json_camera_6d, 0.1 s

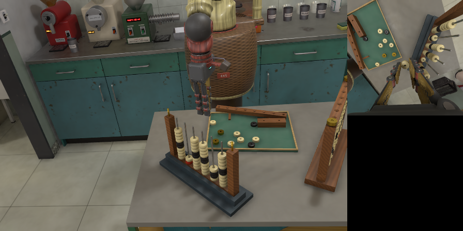R 110 -28 1044, 14 82 55, -48 54 -69, 24. Base. Camera 781, -12 -83 -54
{"arm": {"position": [0.110, -0.028, 1.044], "rotation": [0.865, 0.174, -0.471, -0.483, 0.541, -0.688], "gripper": 0.024}, "base": [0.000, 0.000, 0.000]}

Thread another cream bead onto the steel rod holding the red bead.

{"arm": {"position": [0.070, -0.032, 1.007], "rotation": [0.781, 0.255, -0.570, -0.611, 0.499, -0.615], "gripper": 0.019}, "base": [0.000, 0.000, 0.000]}
